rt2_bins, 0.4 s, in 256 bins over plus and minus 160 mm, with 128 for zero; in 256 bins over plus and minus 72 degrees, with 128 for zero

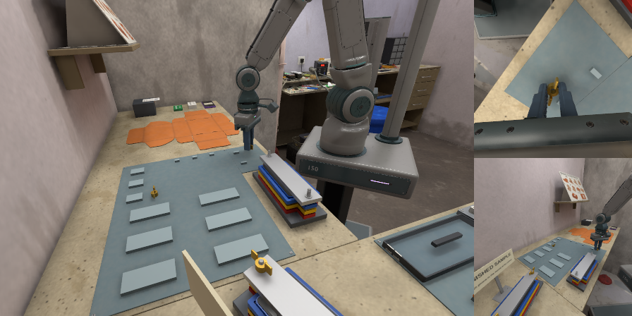R 232 -280 35, 0 0 -100, 100 3 0, 16. Base. Camera 879 37 371, -77 -43 -47, -47 88 -4

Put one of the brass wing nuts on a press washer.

0 199 163 166 128 127 183 255 128 128 128
